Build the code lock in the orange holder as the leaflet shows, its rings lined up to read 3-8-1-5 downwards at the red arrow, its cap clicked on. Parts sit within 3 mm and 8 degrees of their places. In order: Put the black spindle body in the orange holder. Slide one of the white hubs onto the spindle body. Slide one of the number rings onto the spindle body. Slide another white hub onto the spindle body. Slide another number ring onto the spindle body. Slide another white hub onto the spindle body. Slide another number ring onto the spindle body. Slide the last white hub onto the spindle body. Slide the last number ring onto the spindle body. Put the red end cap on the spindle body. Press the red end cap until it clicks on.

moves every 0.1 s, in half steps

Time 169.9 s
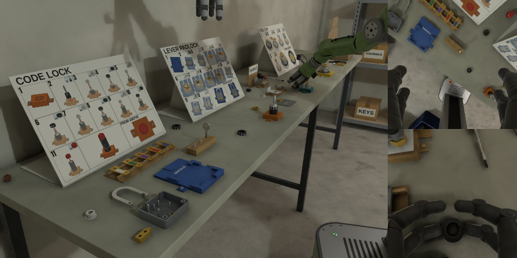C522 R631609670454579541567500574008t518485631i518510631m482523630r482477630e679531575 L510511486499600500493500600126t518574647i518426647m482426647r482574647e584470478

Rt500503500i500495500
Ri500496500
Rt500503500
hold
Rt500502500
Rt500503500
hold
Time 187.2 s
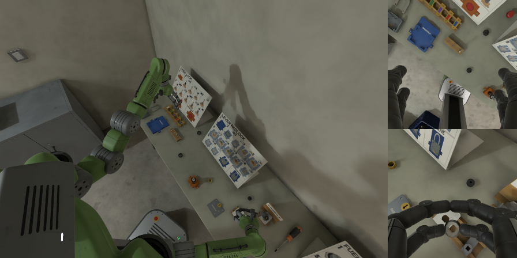C557 R570772286511578561598500482000t518491630i518504630m482517630r482482630e486713240 L458702428500600501595500470126t518574647i518426647m482426647r482574647e424661362

R524492410500538500500
R523498408498538501500
R526500410498538501500
R526500410500538500500
R526500410499538498500
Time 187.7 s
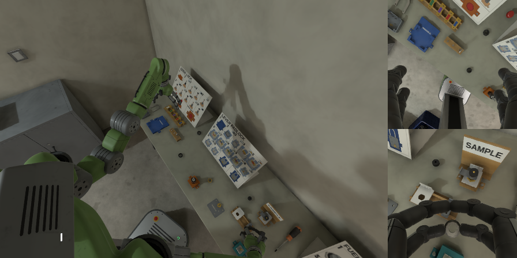C557 R577771262531578554586501449000t518491630i518504630m482517630r482482630e482712237 L458702428500600501595500470126t518574647i518426647m482426647r482574647e424661362

R526500410497538499500i500498498
R523502408498538501500
R523502408500538500500i500498499
R523500408499538498500
R525500408497538499500
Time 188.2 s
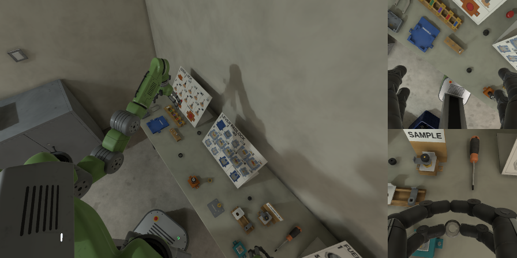C557 R585772238548578540564501423000t518491630i518504630m482517630r482482630e482713235 L458702428500600501595500470126t518574647i518426647m482426647r482574647e424661362

R524502406498538501500
R522502407498540501500
R523502408498540501500
R523500408497538499500
R523500408497538499500
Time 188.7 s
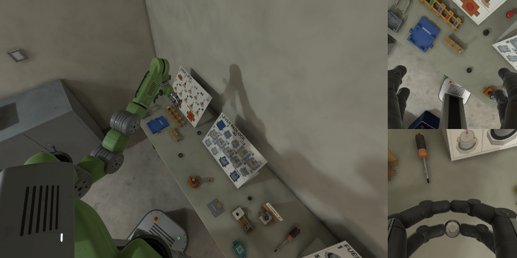C557 R592772212558579521533501406000t518491630i518504630m482517630r482482630e486713231 L458702428500600501595500470126t518574647i518426647m482426647r482574647e424661362

R519502414500536500500
R516500424500532500500
R514500445497524499500
R507500465497516499500
R502498484
